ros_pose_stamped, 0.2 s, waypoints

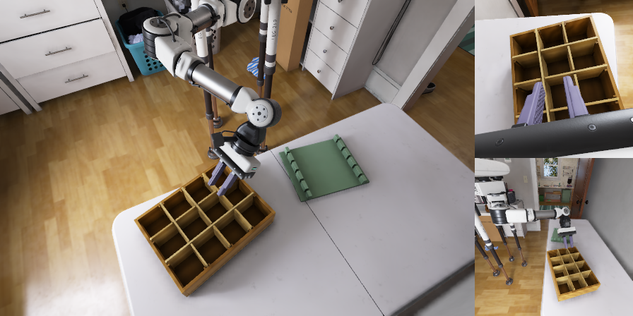R 875 -71 937, 42 -52 -74, -78 -63 0, 28. Base. Camera 1195 -25 1545, -55 1 -83, 3 100 -1
pose: {position: {x: 0.8749, y: -0.0715, z: 0.9370}, orientation: {x: 0.841, y: -0.404, z: 0.326, w: 0.155}}
gripper: {position: 0.0280}
base: {forward: 0.0000, left: 0.0000, turn_left: 0.000}

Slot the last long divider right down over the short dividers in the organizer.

pose: {position: {x: 0.8405, y: -0.0603, z: 0.9580}, orientation: {x: 0.841, y: -0.405, z: 0.323, w: 0.157}}
base: {forward: 0.0001, left: -0.0001, turn_left: 0.000}
